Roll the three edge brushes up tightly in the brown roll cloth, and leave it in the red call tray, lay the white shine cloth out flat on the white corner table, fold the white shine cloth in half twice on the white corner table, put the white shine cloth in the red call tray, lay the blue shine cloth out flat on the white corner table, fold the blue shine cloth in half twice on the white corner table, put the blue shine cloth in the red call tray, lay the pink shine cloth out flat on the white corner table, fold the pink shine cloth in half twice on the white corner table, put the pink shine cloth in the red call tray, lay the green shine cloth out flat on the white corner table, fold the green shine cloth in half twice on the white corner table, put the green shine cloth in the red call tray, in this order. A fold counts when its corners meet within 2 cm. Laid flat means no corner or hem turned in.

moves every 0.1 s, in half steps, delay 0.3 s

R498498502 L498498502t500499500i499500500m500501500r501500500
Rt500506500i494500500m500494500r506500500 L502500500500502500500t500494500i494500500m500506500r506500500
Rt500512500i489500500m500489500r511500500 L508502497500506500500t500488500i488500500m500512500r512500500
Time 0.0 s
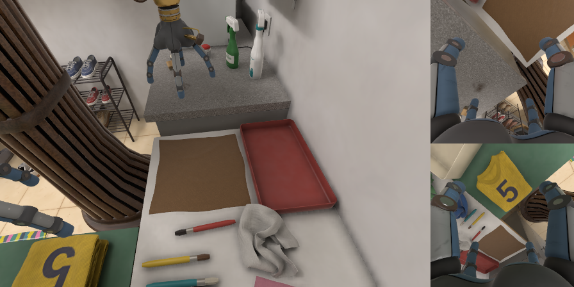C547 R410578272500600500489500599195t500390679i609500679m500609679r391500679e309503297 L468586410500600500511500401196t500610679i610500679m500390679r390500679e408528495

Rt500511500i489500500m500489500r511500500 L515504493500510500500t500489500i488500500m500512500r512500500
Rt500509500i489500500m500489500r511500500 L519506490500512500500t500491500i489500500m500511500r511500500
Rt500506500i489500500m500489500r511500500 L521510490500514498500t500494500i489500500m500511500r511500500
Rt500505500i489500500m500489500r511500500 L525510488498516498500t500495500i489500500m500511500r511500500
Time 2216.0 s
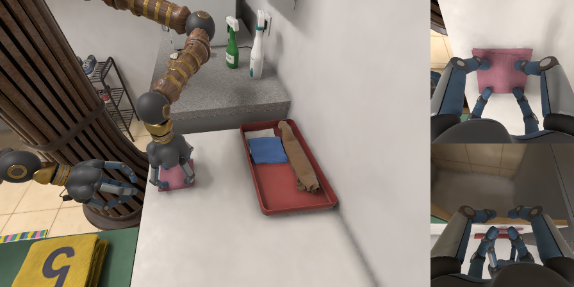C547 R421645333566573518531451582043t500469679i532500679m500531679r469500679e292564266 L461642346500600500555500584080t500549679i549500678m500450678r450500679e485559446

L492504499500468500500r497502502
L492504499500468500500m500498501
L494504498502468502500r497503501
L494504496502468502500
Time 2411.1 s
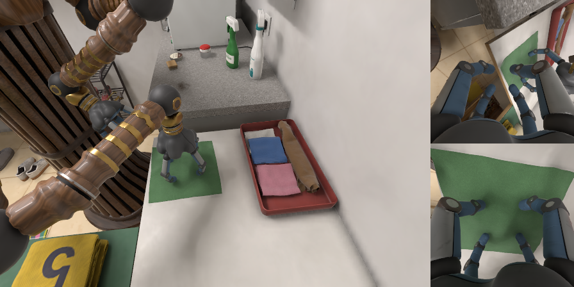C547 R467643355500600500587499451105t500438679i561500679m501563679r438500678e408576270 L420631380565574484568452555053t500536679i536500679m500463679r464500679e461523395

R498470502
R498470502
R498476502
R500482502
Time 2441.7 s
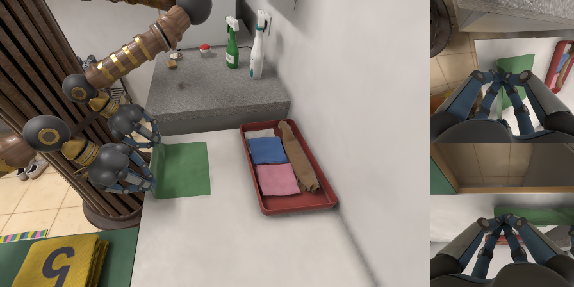C547 R443631329551586506553463576000t500492681i513499683m499511683r487503683e331567254 L439631376551586509552462577002t500510677i511498677m501489677r489501678e484537426

Rt500519488i469501481m501471482r530497481
Rt500522487i466501479m501468480r533497479
R502496502498500502500t500523485i463501476m501465477r536497476 L500498504500500502500
R512488501499500510500t500525484i461501473m501463474r538497474 L512490503501498510500e514468521
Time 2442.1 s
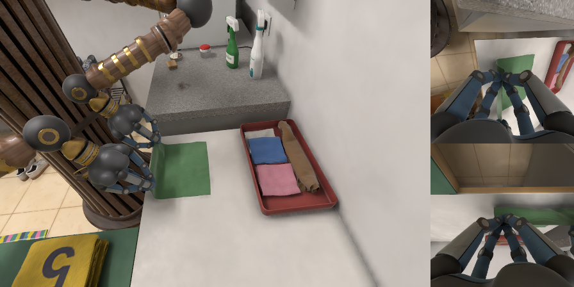C547 R443631328551586506553463576000t500492681i513499683m499511683r487503683e331567254 L439631376551586508552462577002t500510677i511498677m501489677r489501678e484538426

R524478500497500518500 L524480502502498520500e523440540
R534472503496500526500 L535474505502498528500e527446566
R539468505494500531500 L539472507503498532500e531468590
R537470505495500533500 L537474505503498532500e527484590
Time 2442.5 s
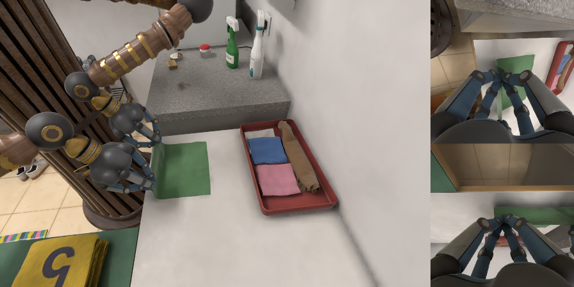C547 R445629328545589505556467577000t500492681i512499683m499510683r487503683e340564252 L441629376545589509554465577002t500510677i511498677m501489677r489501678e486531431

R535474505496500530500 L533476505502498530500e520488579
R532476503496500528500 L531478506502498530500
R530476504496500530500 L530480504503498532500
R533482505496500530500 L531484506503498532500
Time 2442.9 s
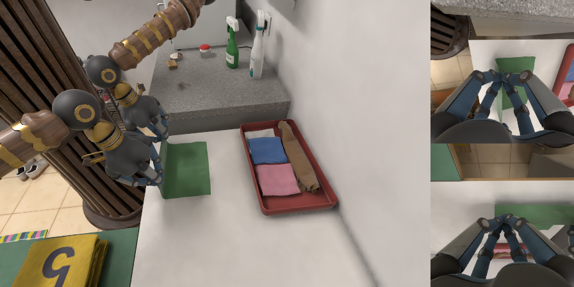C547 R453623329524597502561483577000t500492681i512499683m499510683r487503683e365554251 L449624377523597512560476577002t500510677i511498677m501489677r489501678e492526448

R535488505496500528500 L533490507502500530500m499525483
R535496505496500528500 L533498507500500528500
R533502505496500526500 L533504505500500528500
R533506505496500526500 L533508505500500528500e498530530
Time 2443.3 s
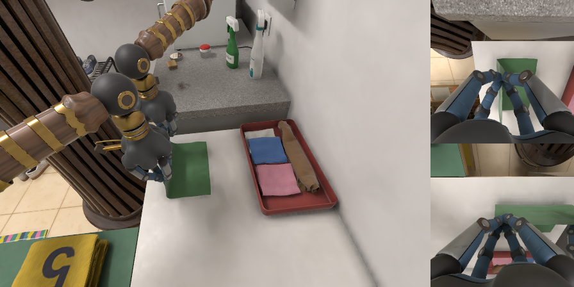C547 R459620330502600500563499578000t500492681i512499683m499510683r488503682e385547255 L455621377501599514563489577002t500510678i511499677m501489677r489501678e493528461

R532510503496500526500 L533512507500500526500e498528526
R534516503496500524500t500523485i464501476m501466477r535497476 L533518507500500526500e498532522
R533518505496500524500t500525484i461501474m501463474r538497474 L533520507498500526500
R531516506496500522500e562500547 L531518506498500524500
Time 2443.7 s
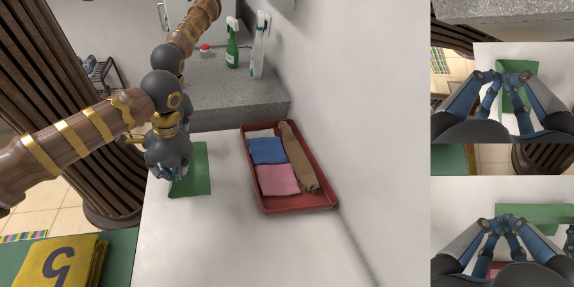C547 R466621330481598498562514577000t500492681i512499683m499510683r488503682e401545263 L461623378480597514564502577002t500510678i511499677m501489677r489501678e493534468

R529518506498500520500e562484547 L529518506500500522500
R526520504498500520500e564472549 L527522506500500520500
R526520502496500520500t500523486i464501476m501466477r535497477 L527524506498500520500
R528522502496500520500t500525484i462501473m501463474r537497474 L527524506498500520500
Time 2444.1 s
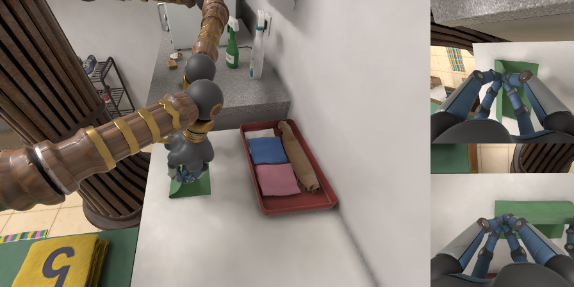C547 R473626331463593497558526577000t500492681i512499683m499511683r488503682e415544273 L468627379462592514563514577002t500510678i511499677m501489677r489501678e492541471

R526526504498500520500e553504562 L527524506498500520500
R522524502497500516500i461501473r538496474e555492562 L525526506497500518500
R520520502497500514500i461501474e545500559 L521524506499500516500
R514518503497498512500e539508555 L514518505499500512500
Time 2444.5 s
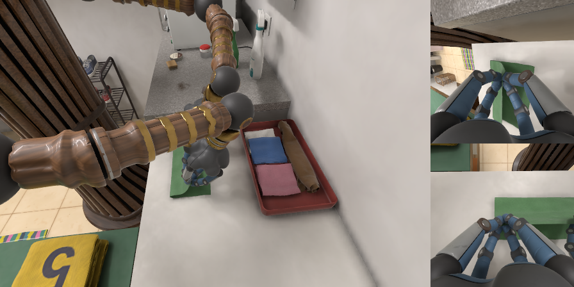C547 R478631332448585495553537576000t500493681i512499683m500511683r488504682e427543285 L473632379448585512560526576002t500510678i511499677m501489677r489501678e491549471

R510514501499498508500e530504544 L508514503499500508500
Rm500462474 L504506502
R500500500498500500500 L500500502500500502500
hold
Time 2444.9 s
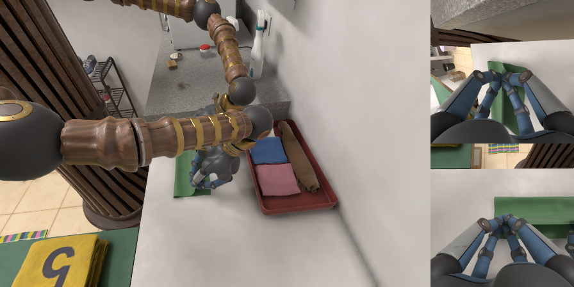C547 R482635332440580494549542576000t500493681i512499683m500511683r488504682e434543295 L477636380440579511556533576002t500510678i511499677m501489677r489501678e489554469

R498498500
L498500502
R502502500500500500500 L502504502
R506506500500500502500 L508508501500500502500
R510510499500500504500 L512510501500502504500
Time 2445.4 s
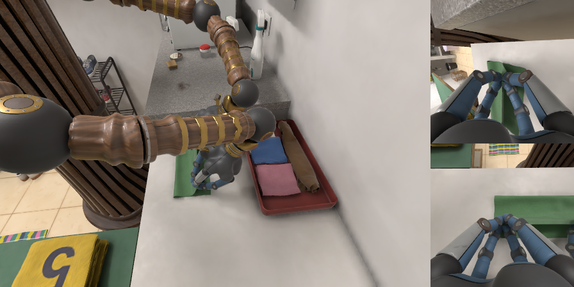C547 R483635332440580494549543576000t500493681i512499683m500511683r488504682e435543296 L477636380439578511556533576002t500510678i511499677m501489677r489501678e489555469

R514510501500500506500t500522486i464501477m500465478r535496478 L514512503500502506500t500482488
R514510501498500504500t500516490i473501484m500474485r526496485 L514512503
R512508501498498502500t500513492i477501487m500478488r522496488 L514510503500500502500
R508508501t500515492i475501487m500476487r524497487 L512508503
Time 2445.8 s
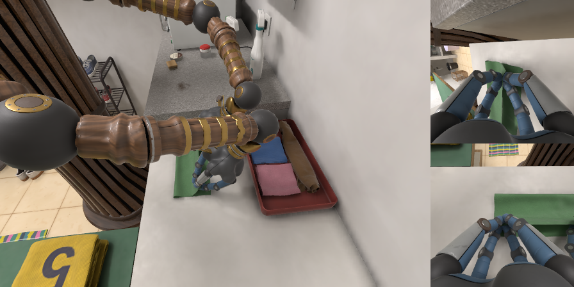C547 R485637332438578494548544576000t500493681i512499683m500511683r488504682e437546301 L480638380437577511556535575002t500510678i511499677m501489677r489501678e488557466

R508506501t500517490i472501484m500473484r527497484 L510506501
R508504499t500519489i469501481m500470482r530497482 L508504501
R506502500t500521486i466501478m500467479r533497479 L506504502
R502502502t500519488i469501481m500470482r530497482
